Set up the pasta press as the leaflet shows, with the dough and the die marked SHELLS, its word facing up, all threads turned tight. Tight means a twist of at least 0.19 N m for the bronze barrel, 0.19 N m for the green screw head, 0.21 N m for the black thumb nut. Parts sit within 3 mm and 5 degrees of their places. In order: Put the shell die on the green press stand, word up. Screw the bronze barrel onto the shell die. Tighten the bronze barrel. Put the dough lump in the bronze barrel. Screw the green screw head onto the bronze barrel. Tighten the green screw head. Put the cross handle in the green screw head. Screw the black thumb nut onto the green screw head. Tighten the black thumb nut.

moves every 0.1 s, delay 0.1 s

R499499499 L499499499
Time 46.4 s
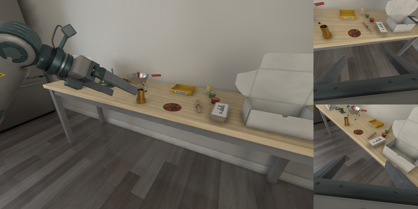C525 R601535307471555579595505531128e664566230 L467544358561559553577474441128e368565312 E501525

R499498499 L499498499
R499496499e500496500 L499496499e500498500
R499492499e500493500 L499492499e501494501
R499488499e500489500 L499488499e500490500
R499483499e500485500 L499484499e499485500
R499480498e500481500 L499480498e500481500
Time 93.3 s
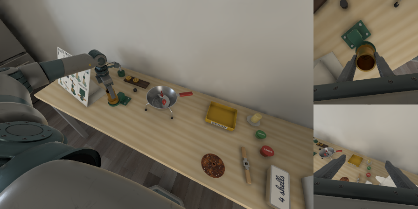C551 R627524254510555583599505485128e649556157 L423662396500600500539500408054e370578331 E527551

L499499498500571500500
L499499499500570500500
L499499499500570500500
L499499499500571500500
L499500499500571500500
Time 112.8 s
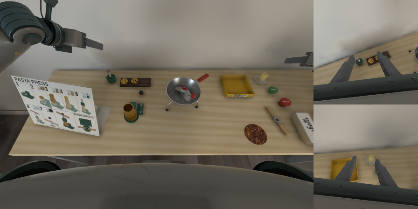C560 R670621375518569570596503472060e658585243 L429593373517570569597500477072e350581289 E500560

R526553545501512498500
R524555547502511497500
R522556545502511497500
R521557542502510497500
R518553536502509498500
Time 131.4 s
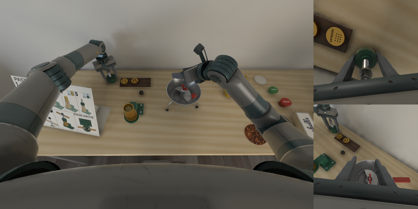C560 R525626364465571561587500550059e612624288 L416687405500600500414500450064e402593325 E500560

hold
hold
R500499499
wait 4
L501492498
L501484497
L501467498500495500500
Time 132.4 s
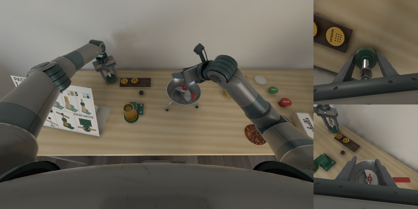C560 R525626364465571561587500550059e612624288 L416687405500600499414500450065e400592325 E500560

L500451496500489500500
L503435491500477500500
L506429482500465500500e465479490
L509428473500456500500e465485487
Re502498501 L512432466500451499500
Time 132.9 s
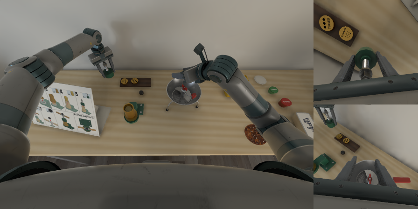C560 R525626364465571561587500550059e612624288 L417665402500600500432500427065e386584321 E500560

L515438461500449499500
L518443458499448499500
L520450455499447499500
L521455454499446499500
L523460452499446500500
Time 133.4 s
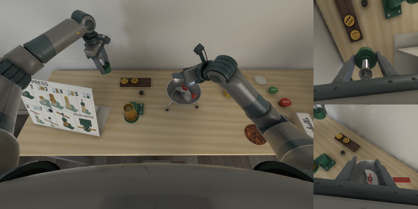C560 R525627364465571561587500550059e613623288 L424641386500600501499501400065e374580314 E500560

L525464451499447500500
L526468450499447500500
L527471450499447499500
L528475450499447499500
L530478449499448499500
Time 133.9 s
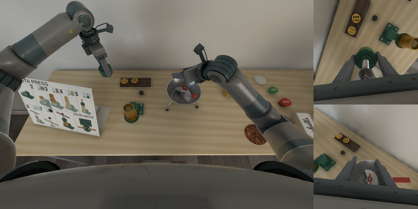C560 R525627364465571561587500550059e613623288 L434627366500600501570501428065e371581312 E500560

L531483449499450500500
L532487450499451500500
L534492450499452500500e510501508
L535498450499453499500e510498509
L536505449499454499500e509490511
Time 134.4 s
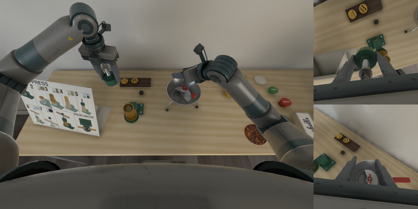C560 R525627364465571561587500550059e612623288 L447622345499600501600501492065e374584313 E500560

L537519450499453499500e508487512
L535533454499454499500e509484513
L527545464499459499500e508494508
L517549476499467499500e506510500
L509541487499479499500e504516496
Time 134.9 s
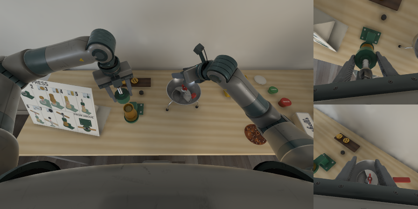C560 R525626364465571561587500550059e612623289 L460634328499600501584500554065e377581317 E500560

L504528494
L501515497
L501508498500499500500
hold
hold
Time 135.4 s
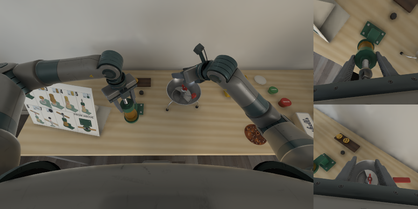C560 R525627364465571561587500550059e612623288 L461645326500600500576500565065e378585316 E500560

hold
L500498499
hold
hold
hold
L500498499
L500499500
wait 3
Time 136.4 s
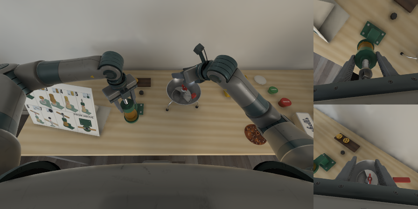C560 R525627364465571561587500550059e612623288 L461645326500600500576500565065e378585316 E500560

hold
L499498500500499500500
L498499500
L498501500
L499502500
L500503500
L500503499
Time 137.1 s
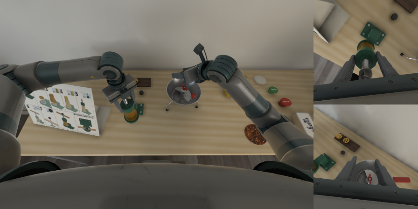C560 R525627364465571561587500550059e612623288 L461646327500600500576500565065e377586315 E500560

hold
hold
L500497499
hold
hold
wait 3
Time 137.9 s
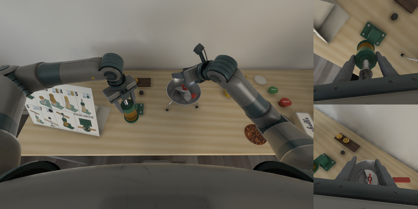C560 R525627364465571561587500550059e612623288 L461647327500600500576500565065e377586315 E500560

L500498498
L500499498
L500500498
hold
hold
L500499499
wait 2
